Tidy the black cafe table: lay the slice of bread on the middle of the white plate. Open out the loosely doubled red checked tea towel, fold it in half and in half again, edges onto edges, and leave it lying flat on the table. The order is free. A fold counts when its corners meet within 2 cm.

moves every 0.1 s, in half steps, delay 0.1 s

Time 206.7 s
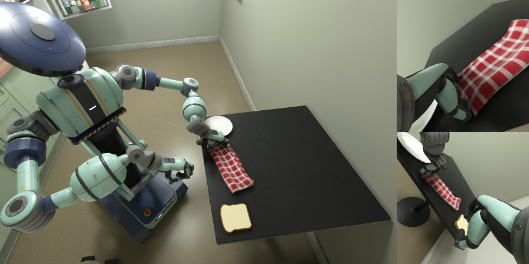C548 R476672338524593471593486534018t517524607i517570608m506544575r490540566e372632298 L516710404503600500402503480027t516482607i516423607m506456573r490459565e476665483

Li500503500m500500497r500500497
Lt500499500i500501501m500500497
Lm500500497r500499497
L498498502500500500500t500500501i500500501r500499499
Lm500500501r500500501
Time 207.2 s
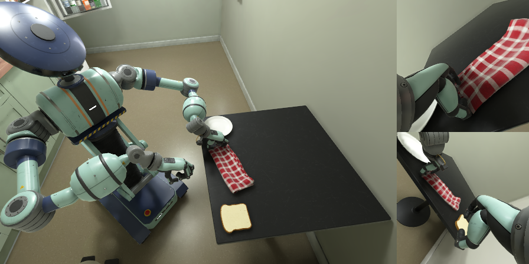C548 R476672338524593471593486534018t517524607i517570608m506544575r490540566e372632298 L516710404503600501402503480023t516479605i517426606m506456568r490459560e476665483

L498498502m500500502r500501502
L496490504m500500503r500501503
L496482504502502498500t500499500i500501501m500500503
L492480501503508488500t500496499i500504499m500500501r500499500
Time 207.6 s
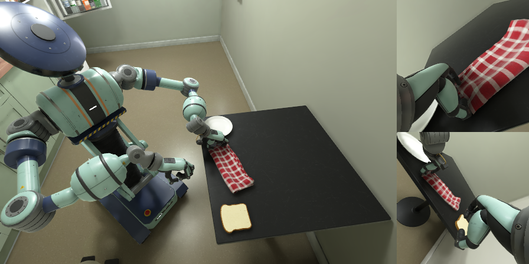C548 R476672338524593471593486534018t517524607i517570608m506544575r490540566e372632298 L516709405502600501402502480023t516479606i517426607m506456569r490460562e476664483

L488482499504514477500t501495499i501505499m500500497r500499497
L488490499503516472500t501500500i500501500m500500503r500500504
L492496501500510482500t501498501i500502502
Lt500501501i500500501r500501504
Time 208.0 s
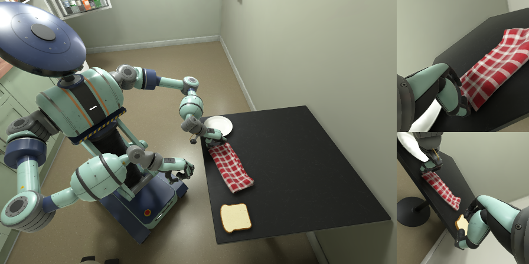C548 R476672338524593471593486534018t517524607i517570608m506544575r490540566e372632298 L515706404516599502402517488017t517475606i517430606m506457570r490459562e475664485

Lt500502500r500500501
L498500500500504502500t500499500i500501500
L500506500499514510500t500498499i500503499
L502510500500522518500t499500500i500501500
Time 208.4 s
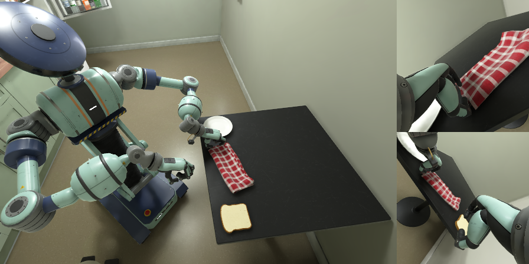C548 R476672338524593471593486534018t517524607i517570608m506544575r490540566e372632298 L514706404518598502402518491018t517476606i517431608m506457574r490460566e475664486

L502512502500514520500t500501500
L500512500500504518500t500499501
L498510500499500514500
L498506500499500508500t500501500i500499500
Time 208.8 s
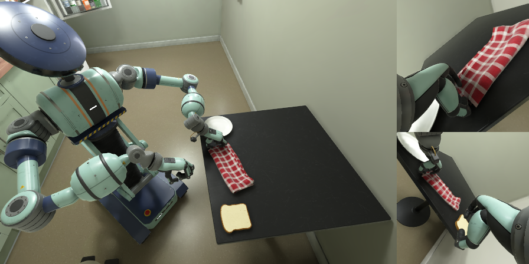C548 R476672338524593471593486534018t517524607i517570608m506544575r490540566e372632298 L515709404505600500400505500016t517476606i517432607m506457574r490460566e475662488

L500506502498496504500i500498500
L502506504500494504500t500503500i500497501
L502506504500494502500i499496501
L502506504500494500500t500503500i499494502
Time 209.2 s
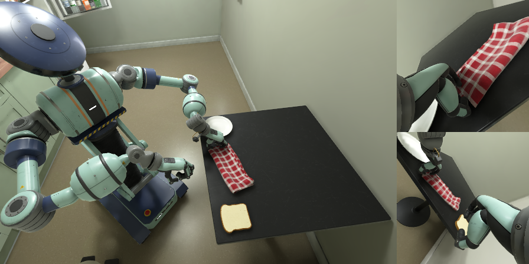C548 R476672338524593471593486534018t517524607i517570608m506544575r490540566e372632298 L515710404500600500400500498017t517476606i518432606m506457574r490460566e475662488

L502506504500494500500t500504500i499493502
L502506504502494502500i499492502
L500506504
Lt499501500i498494503
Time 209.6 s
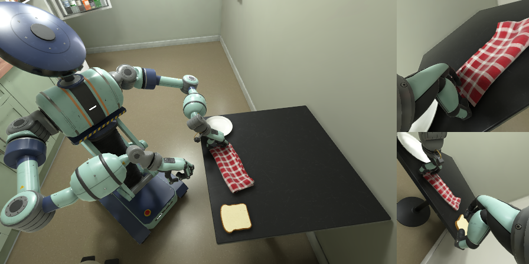C548 R476672338524593471593486534018t517524607i517570608m506544575r490540566e372632298 L516710404500600500400500494022t517480606i517428606m506456574r490460566e475663487

Li498495503
Lt500498500i500500501
Lt500495499i500504500m500500497r500500497
L498506504
L496498504i500504500m500500497r500500497
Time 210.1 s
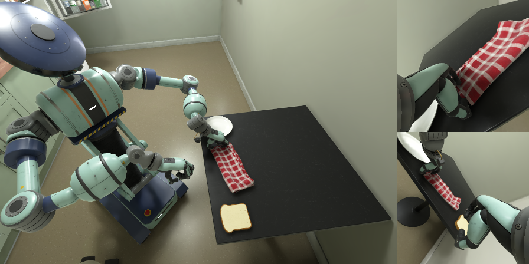C548 R476672338524593471593486534018t517524607i517570608m506544575r490540566e372632298 L516710404500600500400500494020t516478606i517428606m506456572r490460564e475663486

L496490502t501497500m500500497r500500497
L498484502i500503500m500500497r500500497
L502482502500502496500t501497500m500500497r500500497
L506486503499510488500i500503500m500500497r500500497
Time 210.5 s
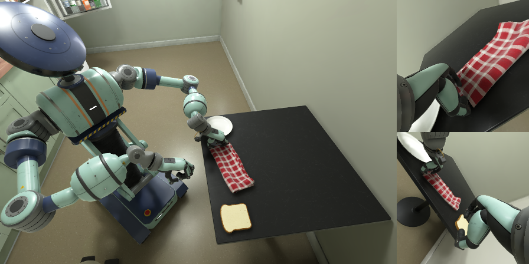C548 R476672338524593471593486534018t517524607i517570608m506544575r490540566e372632298 L516708404500600500400500494015t517474606i517432606m506456568r490460561e476662486

L508494501498516484500t500502501i500499502m500500499r500500499
Lt500502501m500500506r500501506
L500500502502504496500m500501507r500501506
Lm500500506r500500506
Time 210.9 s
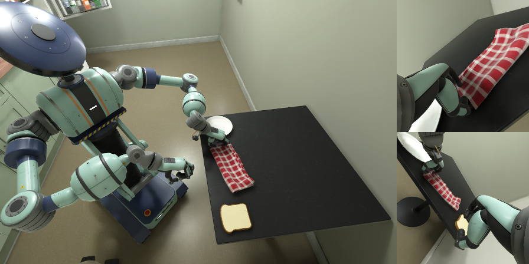C548 R476672338524593471593486534018t517524607i517570608m506544575r490540566e372632298 L518707405508600500400508501015t517475606i517432608m507457570r490460562e475662489

hold
L498500500500498498500
L498506500500496496500
L496510500498494496500
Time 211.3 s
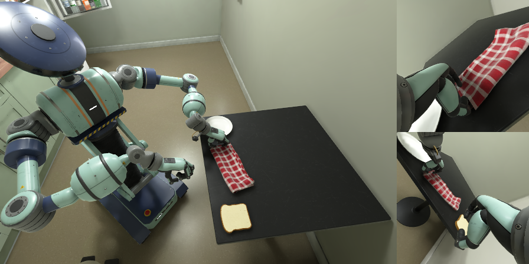C548 R476672338524593471593486534018t517524607i517570608m506544575r490540566e372632298 L518707404509600500400509501015t517475607i517432608m506457574r490460566e475662489

L498510500498496500500
L498508500
L498506502500500504500
L498506502
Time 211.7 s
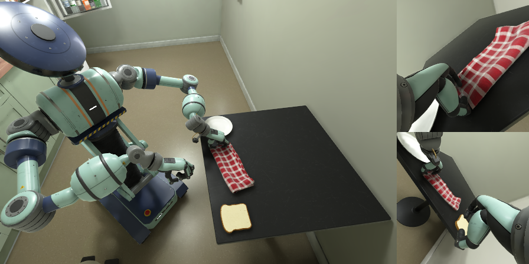C548 R476672338524593471593486534018t517524607i517570608m506544575r490540566e372632298 L518709404509600500400509499015t517474606i517432608m506457574r490460566e475663488

hold
hold
L496508502500500502500t500500501
L496512502501502506500t499502501i499499500
L498512504501500506500t500502501i499498500
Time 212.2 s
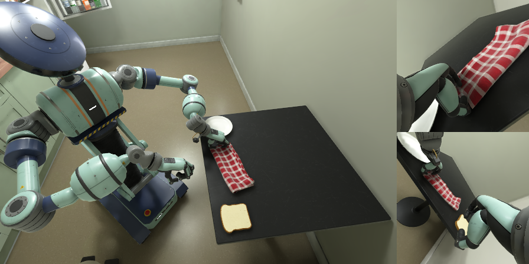C548 R476672338524593471593486534018t517524607i517570608m506544575r490540566e372632298 L517710404507600500400507499015t517474606i517432608m506457574r490460566e475663488

L500512504503496506500t500503501i499498500
L500512504502494504500t499505502i499496501
L503512506500494504500
L503512506500494504500t499507502i498493502
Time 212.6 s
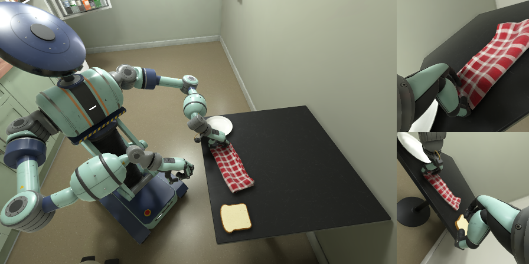C548 R476672338524593471593486534018t517524607i517570608m506544575r490540566e372632298 L518710404504600500400504497017t517476605i517431606m506457574r490460566e475663487

L503512506i498493502
L501512506502498502500t499506502i498492502
hold
Lt499505502i498494502
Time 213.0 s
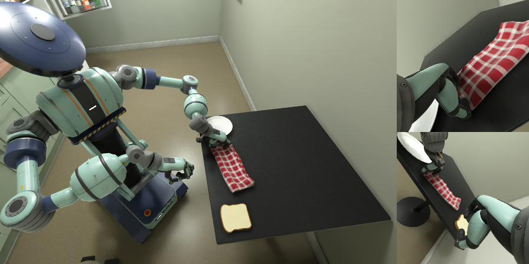C548 R476672338524593471593486534018t517524607i517570608m506544575r490540566e372632298 L519710405503600500400503494022t517479606i517427606m506457574r490460566e475663487

Lt499504501i499497502
Lt500499500i500502501m500500499r500500499
Lt500497499i501505499m500500497r500500497
hold
Lt500497500i500504500m500500497r500500497
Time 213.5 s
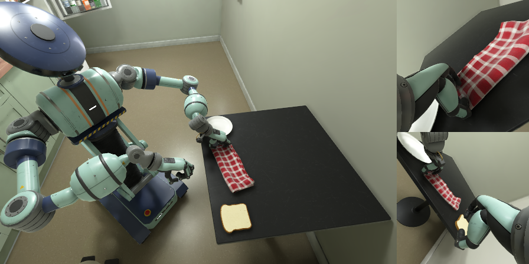C548 R476672338524593471593486534018t517524607i517570608m506544575r490540566e372632298 L519710405503600500400503494019t517477605i517429606m506457572r490460564e475663486

Li500501501m500500497r500500497
Lt500500501i500500502m500500497r500500497
Lm500500497
Lr500499499
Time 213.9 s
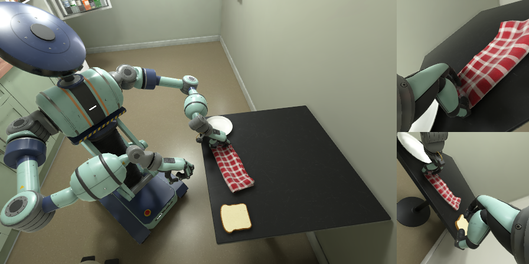C548 R476672338524593471593486534018t517524607i517570608m506544575r490540566e372632298 L519710405503600500400503494017t517476605i517431606m507456569r490460561e475663487

L498508502m500500501r500499501
L496502502m500500502
L496494502m500500503r500500502
L498486502m500500503r500500502
L496482504500508496500t500498500i500502500m500500502
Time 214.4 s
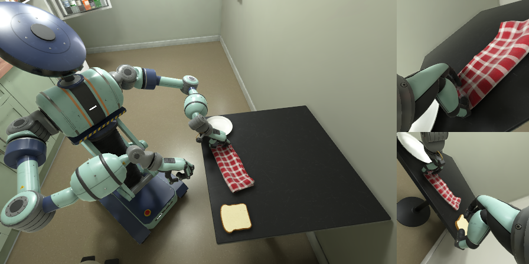C548 R476672338524593471593486534018t517524607i517570608m506544575r490540566e372632298 L518710405502600501400502494018t517476605i517431607m507457569r490459561e475663487

L493486507499522490500t500496500i500504499m500500498r500500498
L493496507499524488500t500496500i500504499m500500497
L496500504499512490500t501496499i501504499m500500497r500500497
Lt500501501i499498501m500500505r500501505
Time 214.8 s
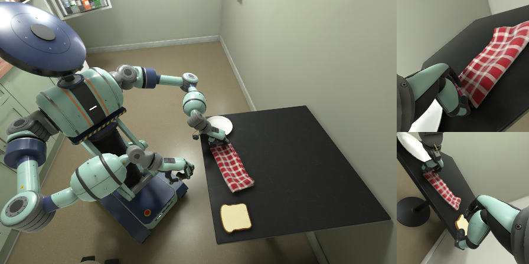C548 R476672338524593471593486534018t517524607i517570608m506544575r490540566e372632298 L518707406508600500400508506013t517473606i518434606m507457569r490459561e474661491

L498500502500500498500t500502501
hold
hold
L496504500
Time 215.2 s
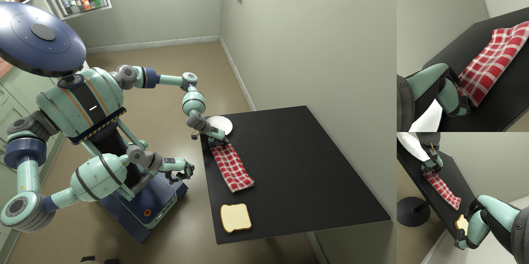C548 R476672338524593471593486534018t517524607i517570608m506544575r490540566e372632298 L518708406510599500401510507014t517474606i517432607m507457574r490460566e474661492

L496510498500500502500
L496512500500500504500
L498508500498500504500
L498506500498500504500
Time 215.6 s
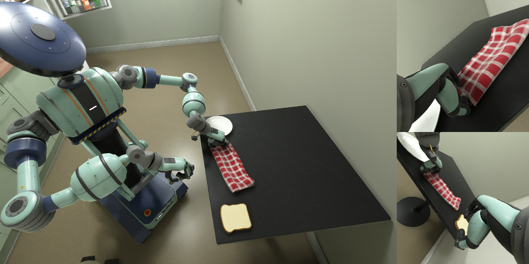C548 R476672338524593471593486534018t517524607i517570608m506544575r490540566e372632298 L518710405509600500401509507015t517474606i517432607m507457574r490460566e474662491

L498506502500500504500t500502500i500498500
L498506502500498504500t500503501i500498501
L500506502500496504500t500504501i499497501
L502504502500494504500t500505501i499496501
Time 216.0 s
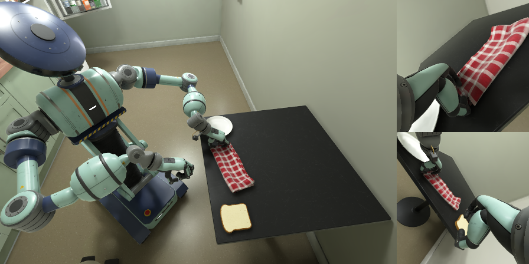C548 R476672338524593471593486534018t517524607i517570608m506544575r490540566e372632298 L518710405506600499400506507015t517474605i517432607m507457574r490460566e474662491

L502506504500494504500t500505501i499495501
L502506504t500506501i499493501
L502506502500496502500i499492502
L502506502502496502500t499507501i498491502
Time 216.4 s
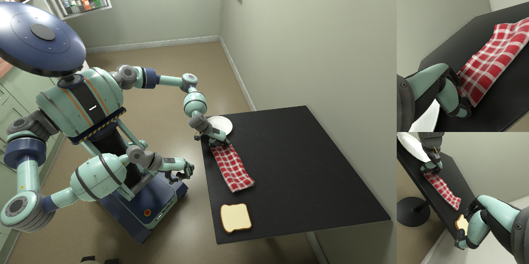C548 R476672338524593471593486534018t517524607i517570608m506544575r490540566e372632298 L518710406504600499400504503020t517478606i517430606m507457574r490460566e474662490

L502506504502496504500t499506501i498492502
Lt500506501i499493502
Lt500503501i499497502
Lt500498500i500502501m500500499r500500499
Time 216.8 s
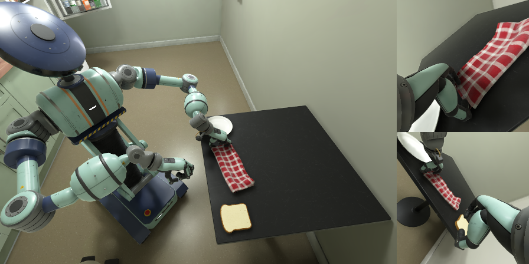C548 R476672338524593471593486534018t517524607i517570608m506544575r490540566e372632298 L519710406503600500400503501027t516482607i516424607m507457574r490460566e475662489

Lt500495499i500505500m500500497r500500497
hold
Lt500496499i500504500m500500497r500500497
Lm500500497r500500497
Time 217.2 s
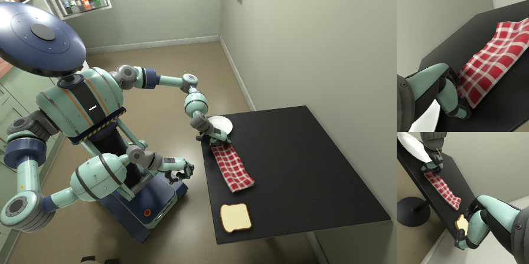C548 R476672338524593471593486534018t517524607i517570608m506544575r490540566e372632298 L519710406503600500400503501021t516479606i517428606m507456571r490460563e475662489

L496506502500500500500t501499500i500501501m500500497r500500497
Lm500500497r500499498
Lm500500499
L496504502501500510500m500500501r500499501
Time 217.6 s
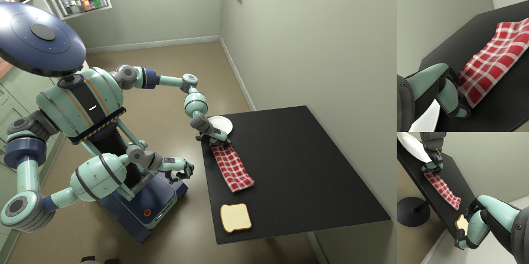C548 R476672338524593471593486534018t517524607i517570608m506544575r490540566e372632298 L519710406503600500400503501019t517477605i517429606m507456568r490459560e475663489

L498502502502500522500m500500502r500500502
L498502502501500528500m500500503r500500503
L498500502501500530500
L496494502501500524500m500500502r500500502
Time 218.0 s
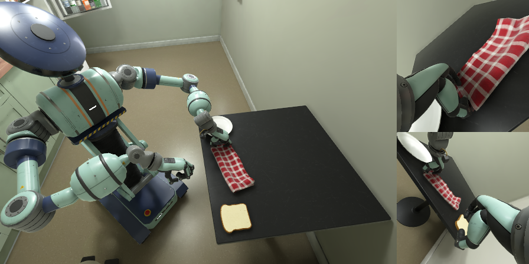C548 R476672338524593471593486534018t517524607i517570608m506544575r490540566e372632298 L519709406489599500401489500019t517477606i517430606m507457570r490459562e475662488

L496488502t499504501i499495502m500500504r500501504
L496478500500500500500i499494502
L498468500499500492500i499494501
L506468503499508490500t500501500i500498500
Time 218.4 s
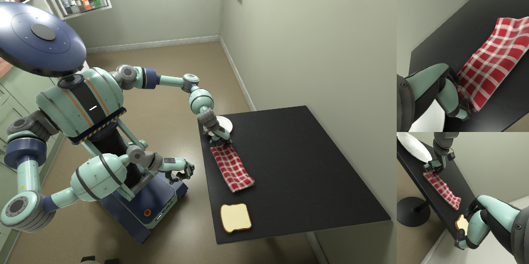C548 R476672338524593471593486534018t517524607i517570608m506544575r490540566e372632298 L519706406483599500401483500025t516481607i516425608m507457574r490460566e476660487

L521478506499522492500i500501500
L531488509499532494500
L535490508500534496500
L535490506500534496500
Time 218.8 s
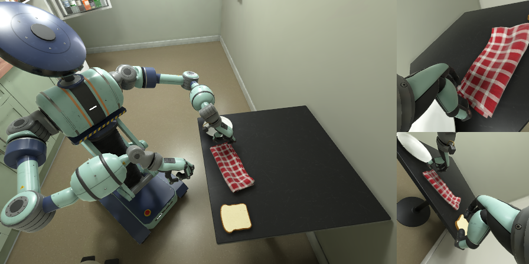C548 R476672338524593471593486534018t517524607i517570608m506544575r490540566e372632298 L524702407488599502402488517025t516481606i516425608m507457574r490460566e476658490

L535490508500534496500
L533492509498534496500
L533494509498534496500
L533496509498532496500
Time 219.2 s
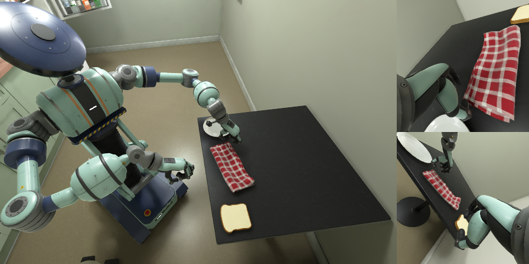C548 R476672338524593471593486534018t517524607i517570608m506544575r490540566e372632298 L532700408492600504410491542025t516481606i516425608m507457574r490460566e476655493

L533498509498532496500
L533500509498534496500
L533502509498534496500
L533504509498534498500
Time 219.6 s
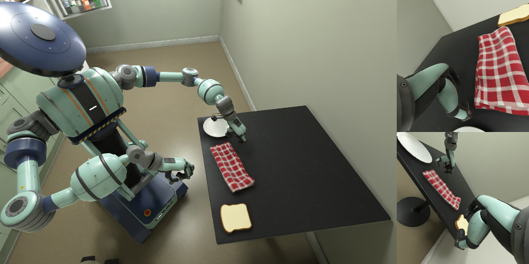C548 R476672338524593471593486534018t517524607i517570608m506544575r490540566e372632298 L540700410495600504422493563025t516481606i516425608m507457574r490460566e476654493

L533506509498534498500e510506465
L533506509496534496500e516504458
L533506509496534496500
L533510509496534498500
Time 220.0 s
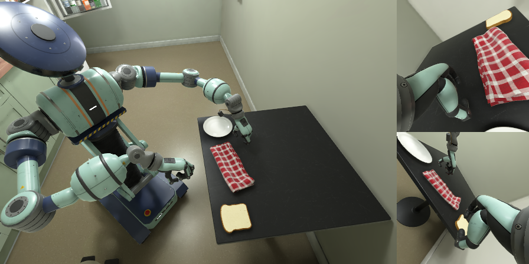C548 R476672338524593471593486534018t517524607i517570608m506544575r490540566e372632298 L548702411498600503440496580025t516481606i516425608m507457574r490460566e477654491

L533510509498534498500
L533510509498534498500
L531512509496534498500
L521508508496526498500
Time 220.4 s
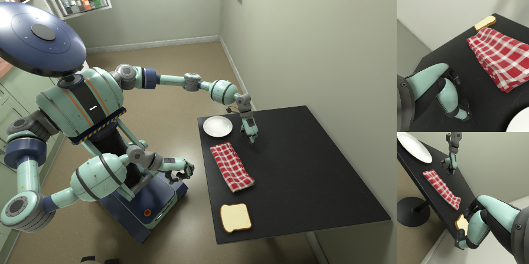C548 R476672338524593471593486534018t517524607i517570608m506544575r490540566e372632298 L556704413499600501462498593025t516481606i516425608m507457574r490460566e479655482

L504504504
L496498502
hold
hold
